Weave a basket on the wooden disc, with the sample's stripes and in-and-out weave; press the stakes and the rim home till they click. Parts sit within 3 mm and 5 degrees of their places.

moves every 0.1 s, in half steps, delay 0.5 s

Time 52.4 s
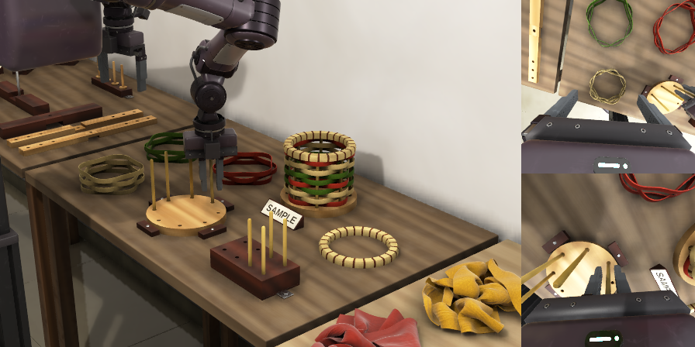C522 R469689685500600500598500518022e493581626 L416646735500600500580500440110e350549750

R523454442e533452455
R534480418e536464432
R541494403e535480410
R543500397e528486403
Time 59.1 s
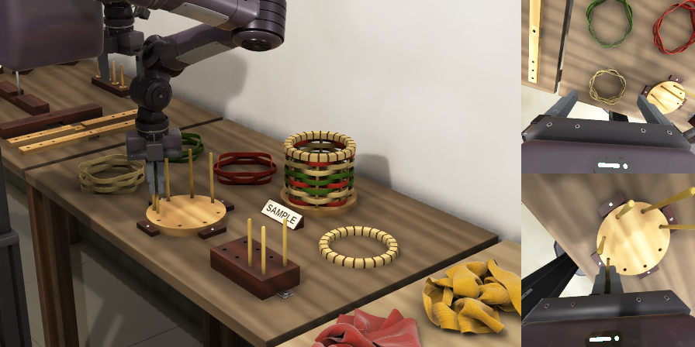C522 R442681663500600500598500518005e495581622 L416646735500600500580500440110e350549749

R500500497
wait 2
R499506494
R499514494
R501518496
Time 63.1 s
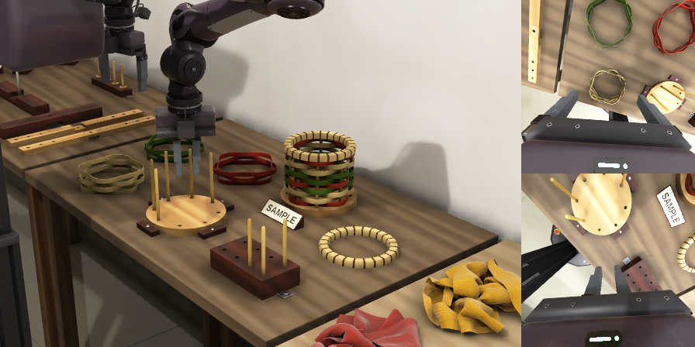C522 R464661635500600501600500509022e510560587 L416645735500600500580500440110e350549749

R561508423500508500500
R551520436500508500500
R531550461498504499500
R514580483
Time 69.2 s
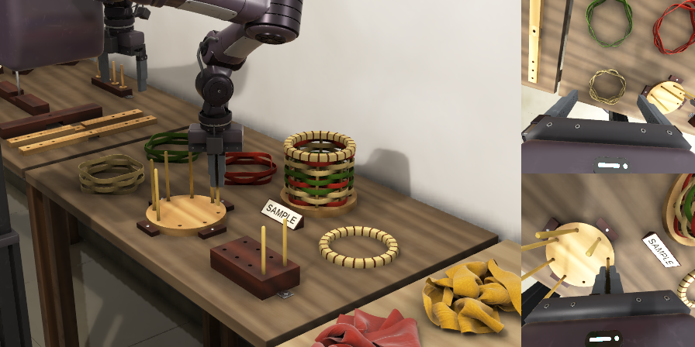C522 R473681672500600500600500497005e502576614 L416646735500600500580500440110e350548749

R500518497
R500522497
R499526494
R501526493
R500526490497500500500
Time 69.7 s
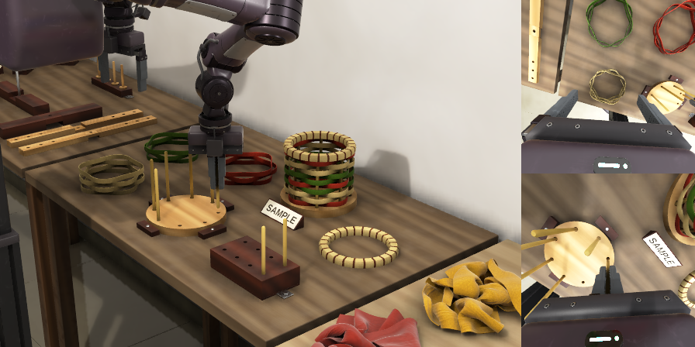C522 R473683672500600500600500497005e501577614 L416646735500600500580500440110e350548749

R500528490
R501532488
R500534487
R501534486497500500516
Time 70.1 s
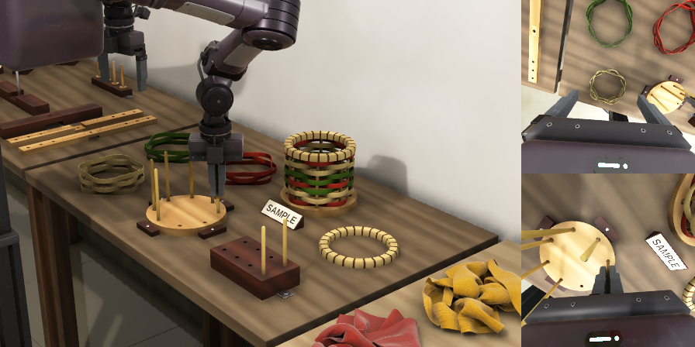C522 R473687672500600500600500497005e500579614 L416645735500600500580500440110e350548749

hold
hold
hold
hold
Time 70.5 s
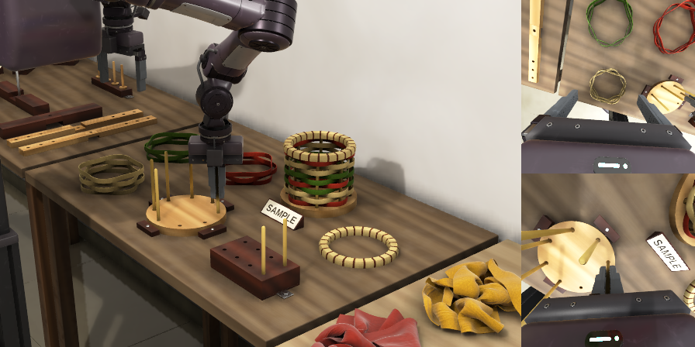C522 R473688672500600500600500498006e500580614 L416646735500600500580500440110e350548750

hold
hold
hold
R497504498
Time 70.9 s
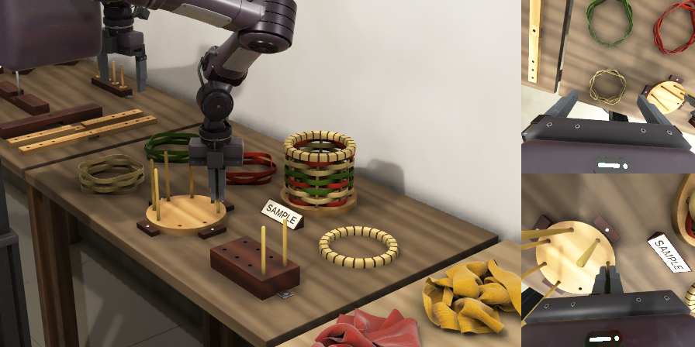C522 R473689672500600500600500498014e500580614 L416646735500600500580500440110e350548750

R495480506500500500500
R497446510e510470503
R497416500e519454495
R497400490e523448487
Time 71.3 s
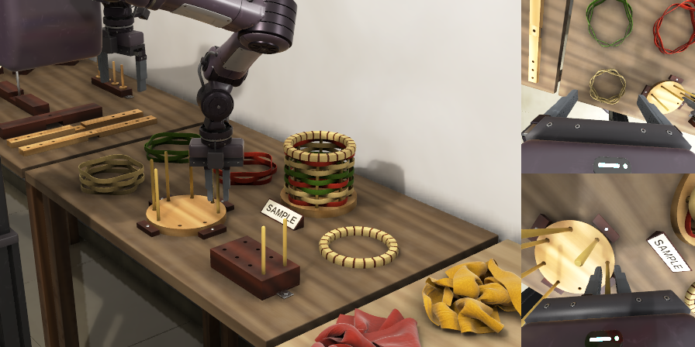C522 R473689672500600500600500498022e500580614 L416645735500600500580500440110e350548750

R501400483
R511422463
R520450439499496502500
R529476415499494502500
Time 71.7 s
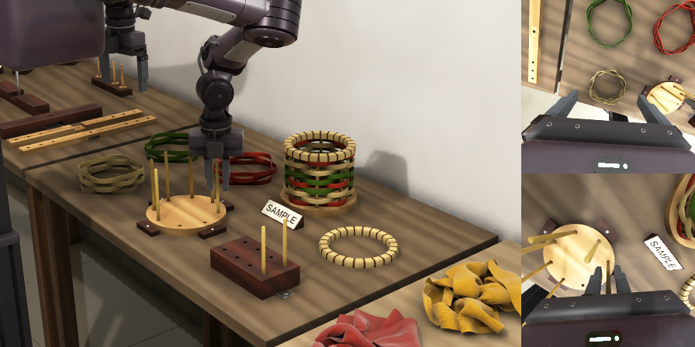C522 R473679673500600500600500498022e502575614 L416646735500600500580500440110e350548749

R533492401500492500500
R532500392500492500500e512482392
R532500392500492500500e502480392
R533500394500492500500e491480389
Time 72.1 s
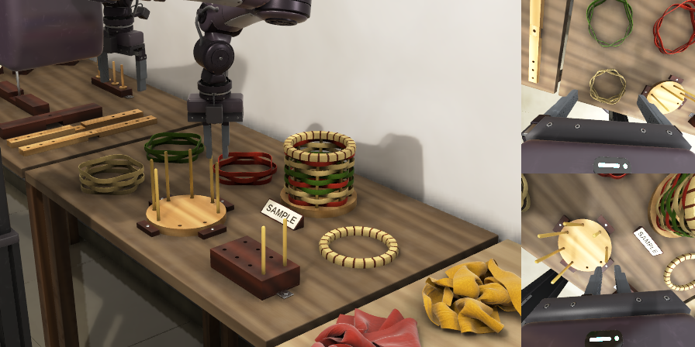C522 R475662665500600500600500499022e507566605 L416645735500600500580500440110e350548749

R533500394500490500500
R533500394500490500500
R533500394500492500500
R533500394500492500500
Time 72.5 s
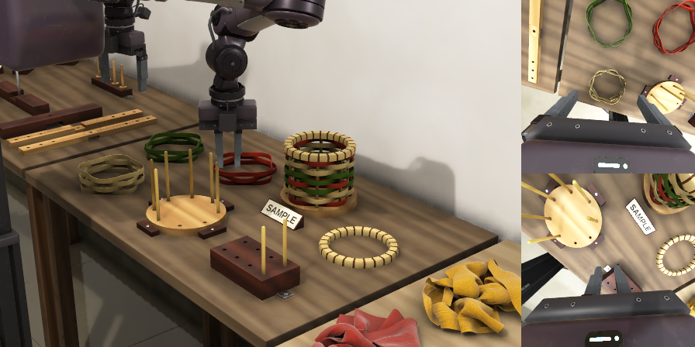C522 R482661643500600500600500505022e510562581 L416645735500600500580500440110e350548749

R532500395500492500500
R528506403498492499500
R524518417498494499500
R517548447500496500500
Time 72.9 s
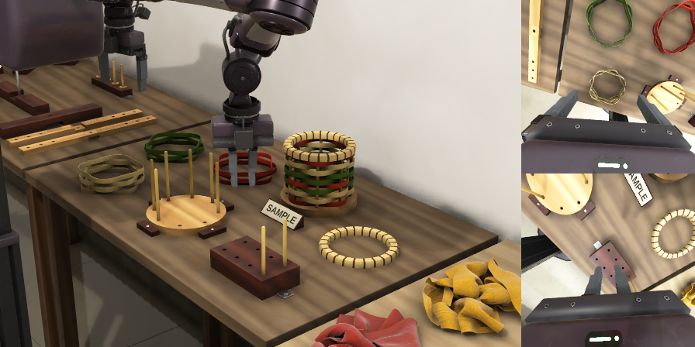C522 R490661620500600501599500512022e502558554 L416645735500600500580500440110e350548749

R507578475
R503592492
R500592500e540528552
R497572500
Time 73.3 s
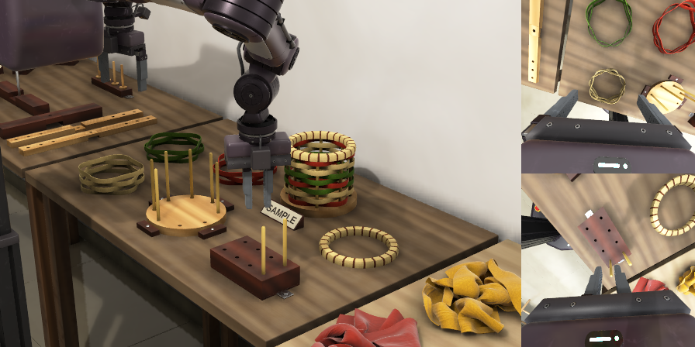C522 R496662599500600500598500517022e489555535 L416645734500600500580500440110e350548749

R498544499
R495522496
hold
hold
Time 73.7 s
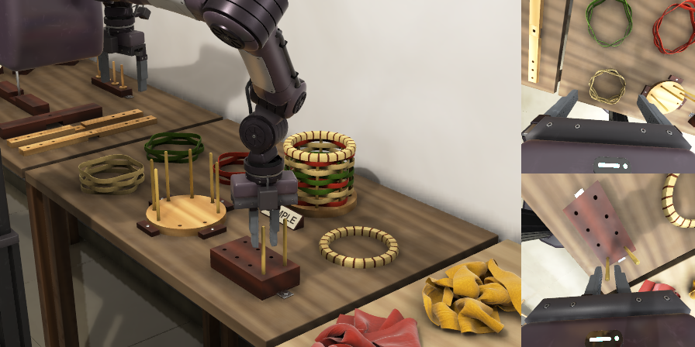C522 R498682595499600500598501518022e494560541 L416645735500600500580500440110e350548750

R499498502500500500478
hold
hold
hold
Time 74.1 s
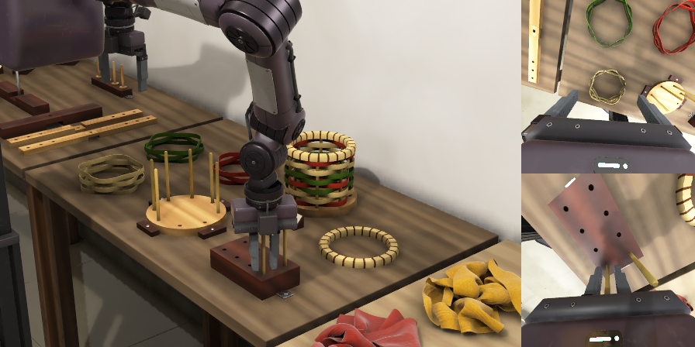C522 R498688595500600501598500518022e496562545 L416645734500600500580500440110e350548749

hold
hold
hold
hold
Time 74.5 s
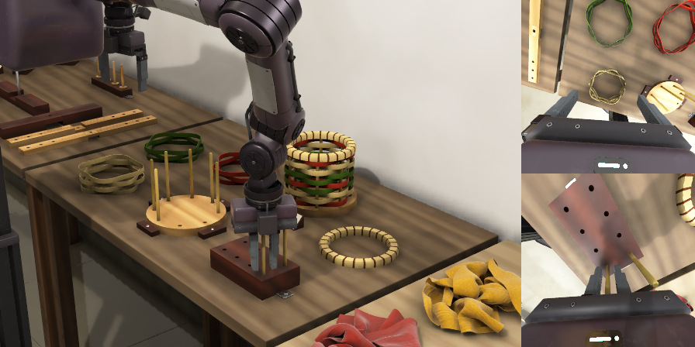C522 R498688596500600501598500518021e496562545 L416645735500600500580500440110e350548749

hold
hold
R497498500
R496498502
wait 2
R497476500500500500500
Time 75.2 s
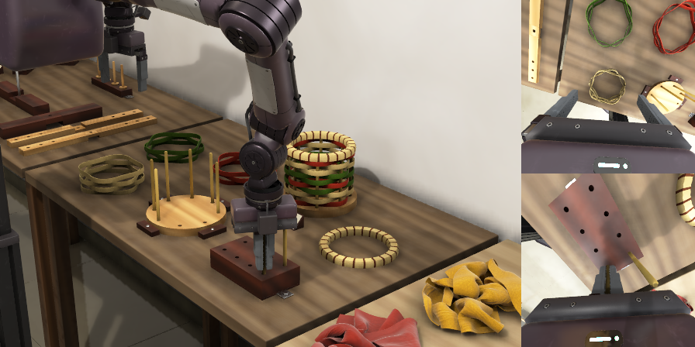C522 R498688596500600501598500518005e496562545 L416645735500600500580500440110e350548749

R497448500
R497422500
R493410505
R480426522
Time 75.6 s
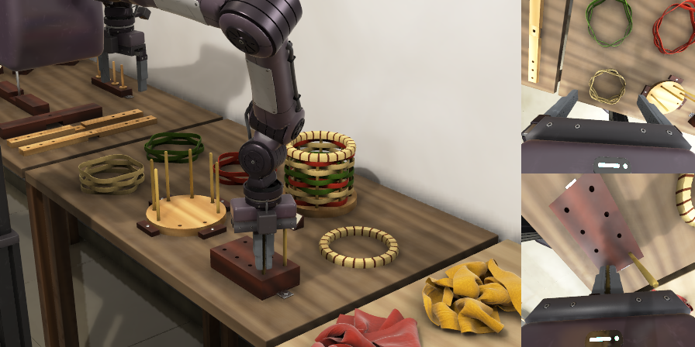C522 R498688596500600500598500518005e497562545 L416645734500600500580500440110e350548749

R465454544
R452478567
R441494581e558518581
R437500586e561520597
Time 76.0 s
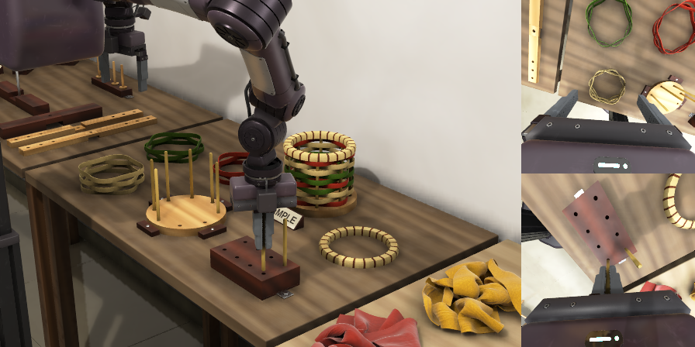C522 R497673596500600501598500518005e491557537 L416645734500600500580500440110e350548749

R437498586e554522609
R433498585
R434498583
R436500584
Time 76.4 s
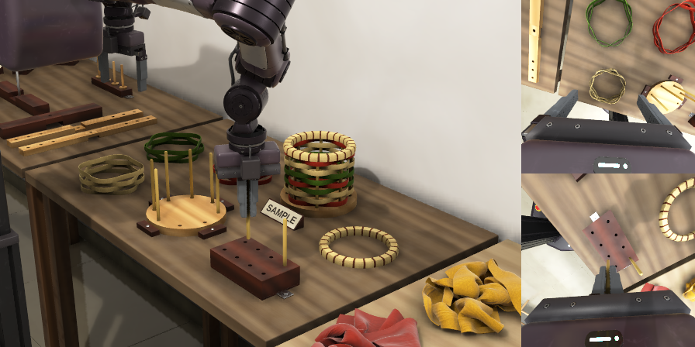C522 R487667610500600500598500518005e498559547 L416645734500600500580500440110e350548750

R436500584
R437498583e496524624
R438500581e487518620
R446512572
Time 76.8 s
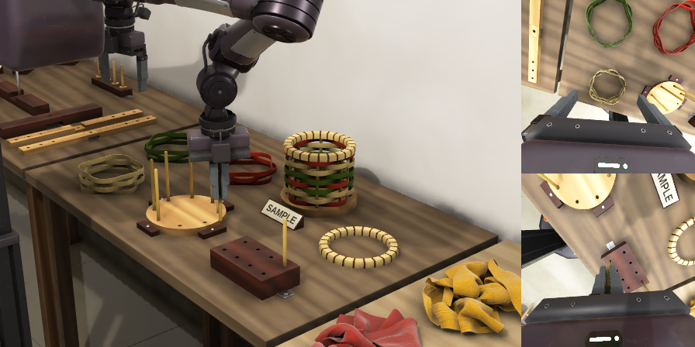C522 R473666629500600500598500518005e508565572 L416645735500600500580500440110e350548749

R455528556
R475548531
R491560508
R498550499
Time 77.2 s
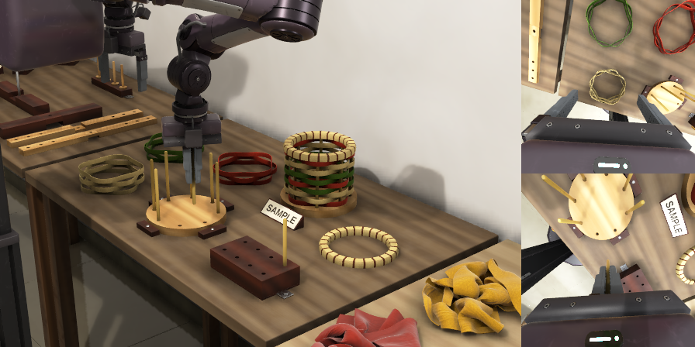C522 R460667648500600500598500518005e507571599 L416646735500600500580500440110e350549749

R501532496
R500514497
hold
hold
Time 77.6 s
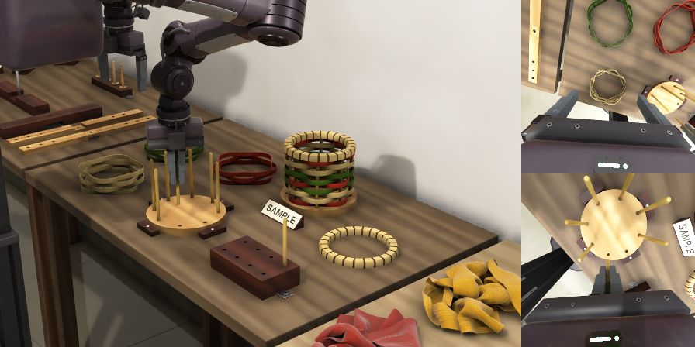C522 R453677657500600500598500518005e502578610 L416646735500600500580500440110e350548749

hold
hold
hold
R501498496
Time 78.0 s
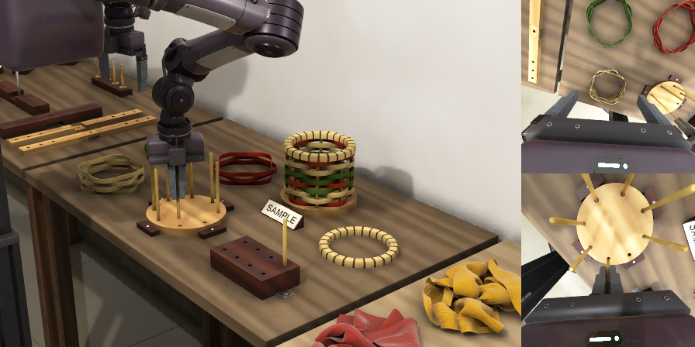C522 R453681657500600500598500518005e502581610 L416645735500600500580500440110e350548749

R501498496
R501500496
hold
hold
hold
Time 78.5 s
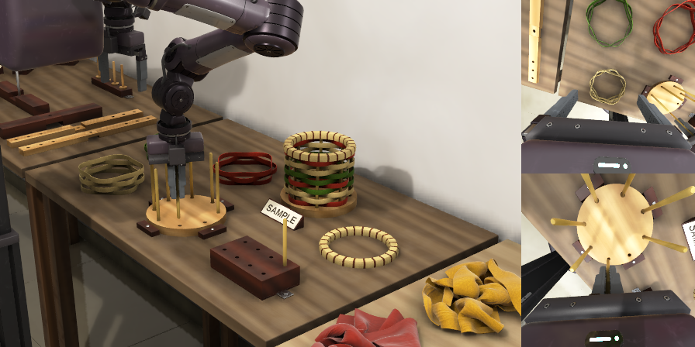C522 R453681657500600500598500518005e502580609 L416646735500600500580500440110e350548749

R501506496
R501512496
R501516496
R500520497
R500524497
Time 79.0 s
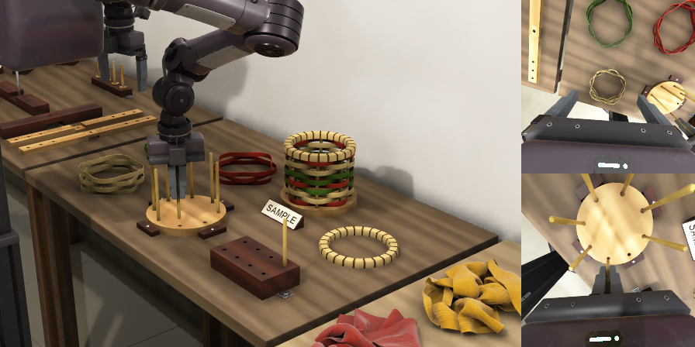C522 R453681656500600500598500518005e502580609 L416646735500600500580500440110e350548749

R501526496e495506506
R501526493
R502526491498500499500
R503530490
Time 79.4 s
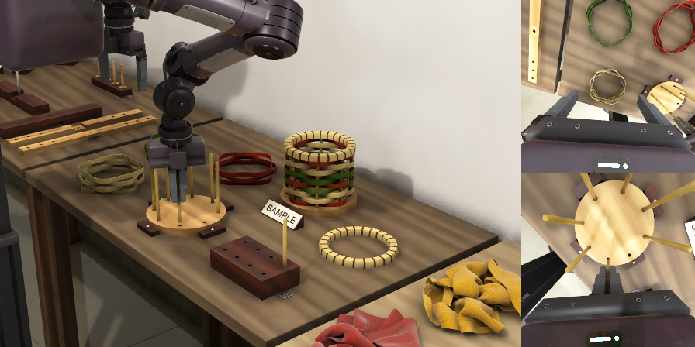C522 R454684656500600500598500518005e501582609 L416646735500600500580500440110e350548749

R503534490
R504534488
R504530488497500500516
hold
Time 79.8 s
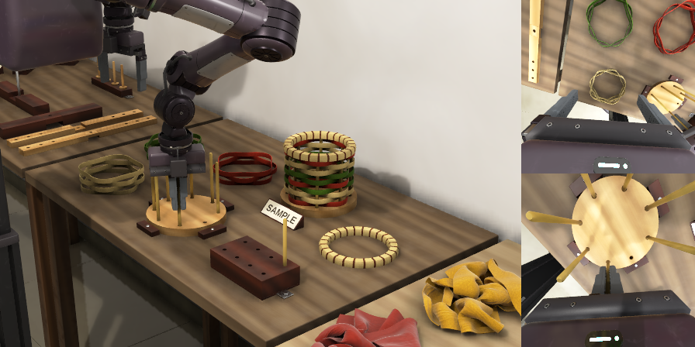C522 R454687656500600501598500518005e500583610 L416645735500600500580500440110e350548749

hold
hold
hold
hold
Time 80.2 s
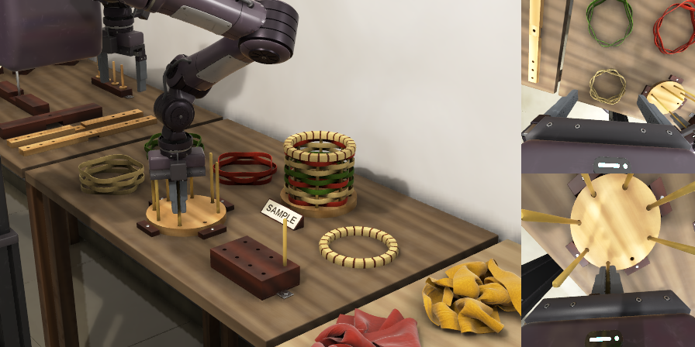C522 R454689656500600501598500518005e500583609 L416646735500600500580500440110e350548750

hold
hold
R495504496 L517506495500514500460
R490480503 L533516490500528500460
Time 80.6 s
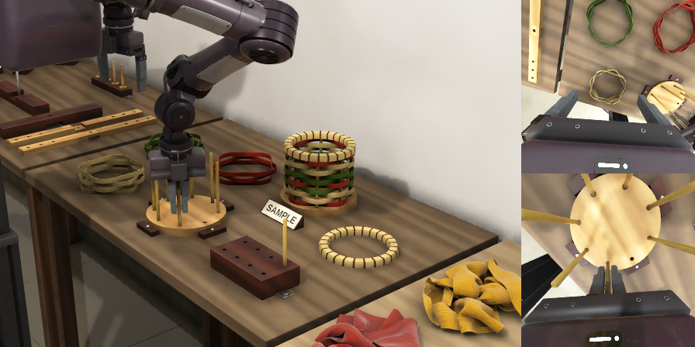C522 R454689656500600501598500519022e500584609 L416646735500600500580500440110e350549750

R492446507 L540520488500534500460
R497418500503500500500 L538520487500536500500
R501406493e521448496 L537520486501536498460
R504402488500502500500e523430503 L537520486501536498460
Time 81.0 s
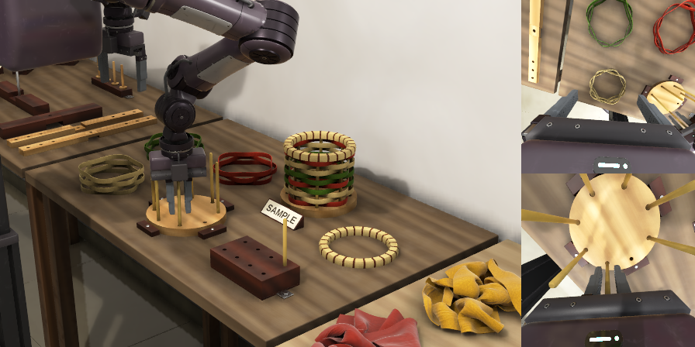C522 R454689656500600500598500518022e500584610 L417646734500600500577500437110e352549750

R520420475500506500500e522434485 L538520487500536500460
R538448461500510500500e524450453 L540522488500536500460
R559474442499516502500e524464417 L543520488501536498460
R570492428499522502500 L541520487501536498461
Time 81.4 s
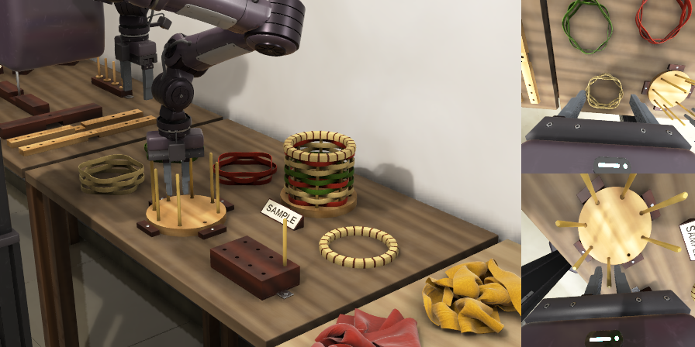C522 R453674657500600501598500518022e503577609 L426651732499600500558500418070e363549751

R575500421500526500500 L540520485500538500500
R574500423500526500500 L538520487500538500500
R572498425500526500500 L539520490501536498500
R574500426498526499500 L536522490501536498500
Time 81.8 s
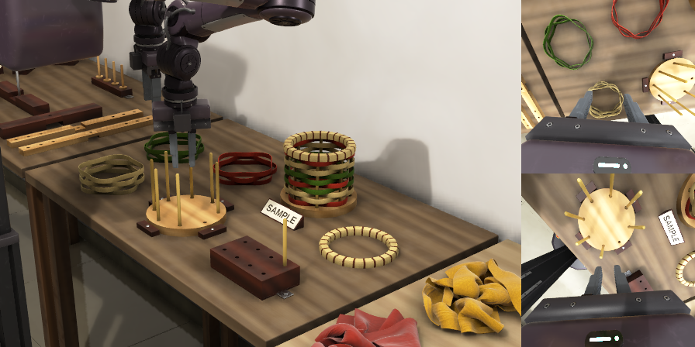C522 R461661649500600500599500511022e509565599 L435656731500600500532500405043e374550751

R575500424498526499500 L536522490500536500500
R574500426500526500500 L539522490500536500500e553506481
R574498426500524500500 L539522490500536500500e550504478
R572500425498524499500 L539520490498536499500e547508479
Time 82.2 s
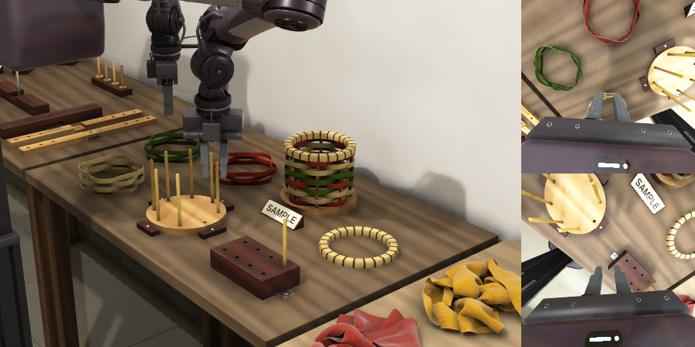C522 R478661632499600501600501490022e509561572 L445661728500600500504500400018e385552749

R565508434500522497500 L537520491498536499500
R551522446501518498500 L537522491501536498500
R532550466500512500500 L537522491501536498500
R513578487 L537522491500536500500
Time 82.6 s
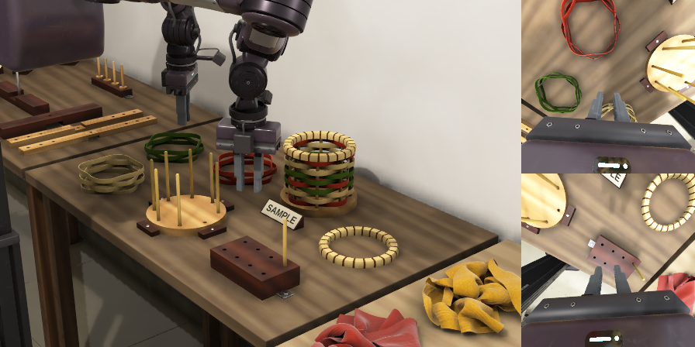C522 R495661616499600500596501471022e500557550 L453666726499600500476500403018e396554745

R501590498 L535526492500536500500
R499588502 L532530492500534497500
R497568500 L527538495500526497500
R496542499501500498478 L519546495500516500500
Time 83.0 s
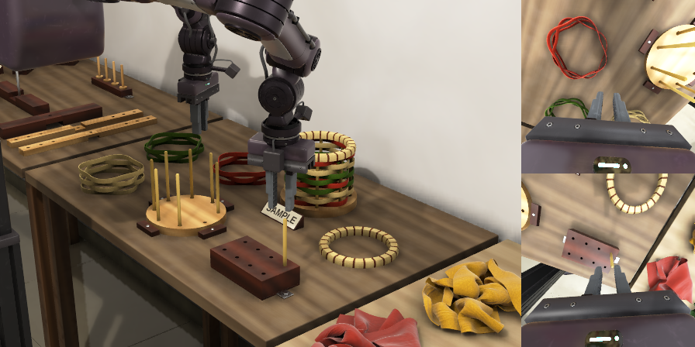C522 R507667604500600501591501458022e495557542 L463671723500600500450500414018e406556740

R496520499 L509546495
L502536497
L497520500
hold
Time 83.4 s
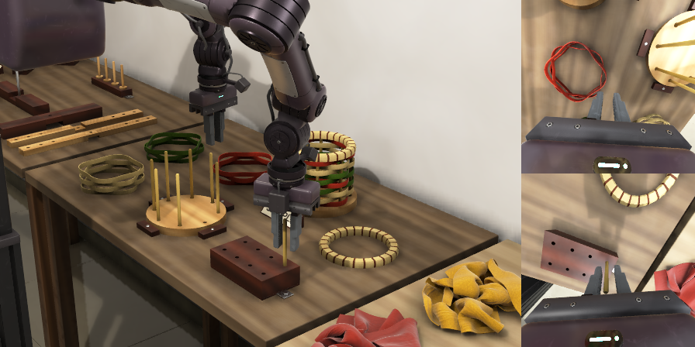C522 R508686603500600500591500458022e499563550 L471679722500600500430500429018e414560733

R497498500
hold
hold
hold
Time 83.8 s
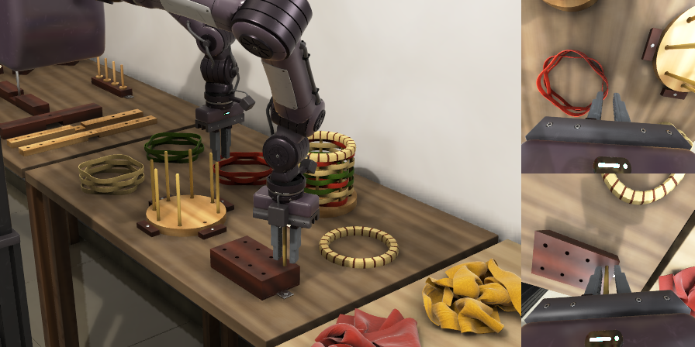C522 R508688603500600501591500458022e500565551 L472687721500600500428500431018e417566729

hold
hold
hold
L496498502
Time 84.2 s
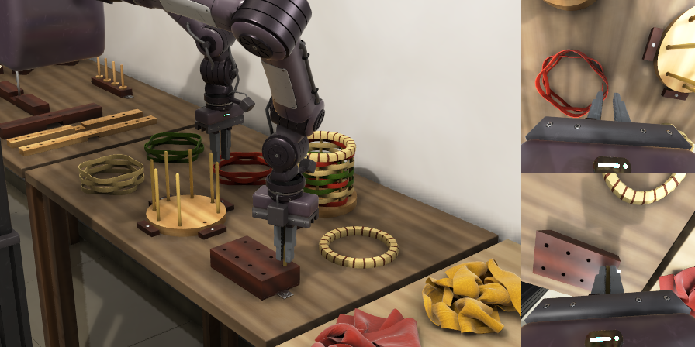C522 R507688604500600501591500458006e500565551 L472687721500600500428500431018e417566729

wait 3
L497514500
L497526500e500536490
Re507498511 L497528500500498500500e496538489
L496524502e499530489
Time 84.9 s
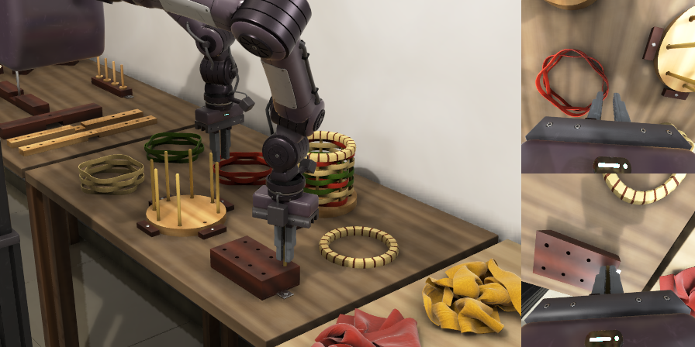C522 R507688604500600501591501458005e500565551 L472687722500600500428500431018e417566729

L497522500
R498498499498500499500 L497518500
L497510500
hold
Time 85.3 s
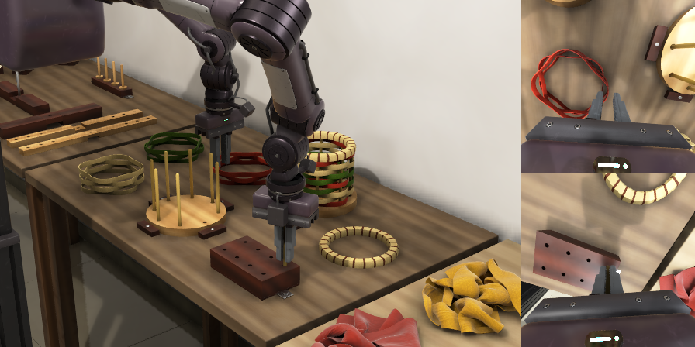C522 R507688604500600501591501458005e500564551 L472691722500600500428500430018e416571728

hold
L496498499501500498482
hold
hold
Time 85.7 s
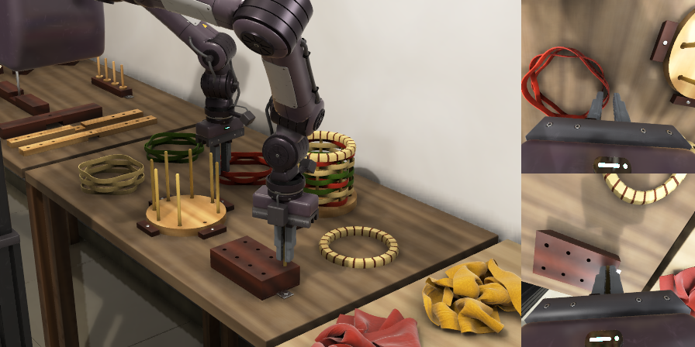C522 R507688604500600500591500458005e500564552 L472695722500600500429500430018e417575726

hold
hold
hold
hold
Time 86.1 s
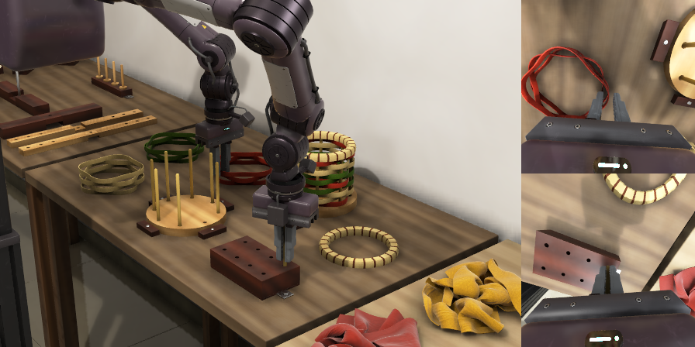C522 R507688604500600500591500458005e500564552 L472695722500600501429501430018e417575727

hold
hold
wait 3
L497476500500496500500
L498452499500490500500
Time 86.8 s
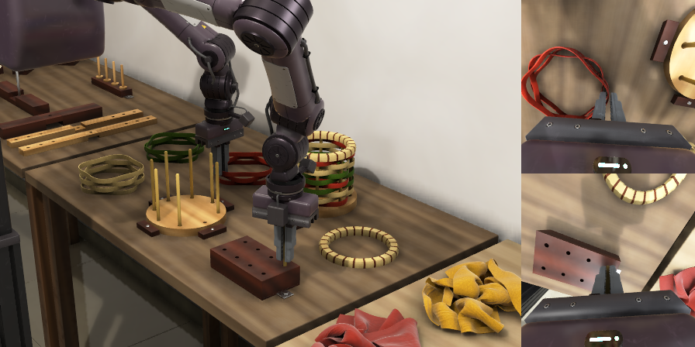C522 R507688604500600500591500458005e500564552 L472695722500600501429501430003e417575727

L497438500500478500500
L495434496497468500500
L496430492500466500500
L497430485500466500500
L495434473500464500500
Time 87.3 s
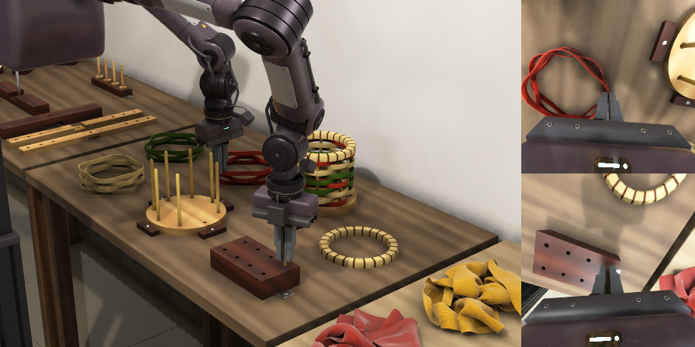C522 R507688604500600500591500458005e500564552 L472692722500600501430501428002e416571729

L494440465499464502500
L493448457499464502500
L492458445500464500500
L493468438500464500500
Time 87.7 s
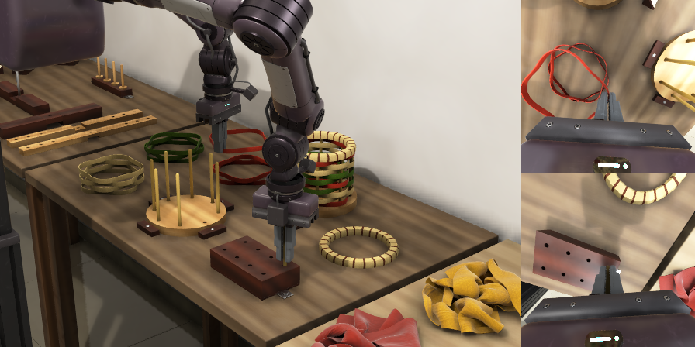C522 R507688604500600500591500458005e500564552 L472677720501600501449501414002e411564735

L492476435500466500500
L492486433500466500500
L492492430500464500500
L492496430500464500500
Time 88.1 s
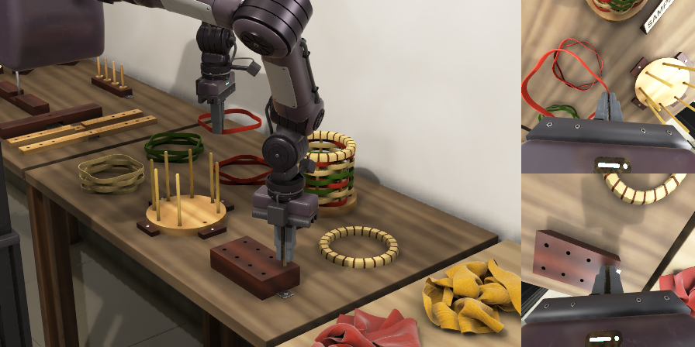C522 R507688604500600500591500458005e500564552 L471665712500600500474500403002e410561736

L492498430500464500500
L492500430500464500500e531502471
L493500431500464500500e533496468
L493498431500464500500e533498465
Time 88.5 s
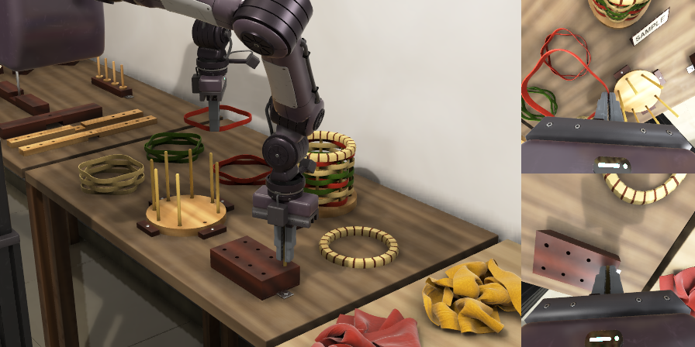C522 R507688604500600500591500458005e500564552 L470660697500600500501500400002e413563733

L492500430500464500500e535492462
L492500430498466499500e531502461
L492500433498466499500e528504461
L494508447500472500500e527498463
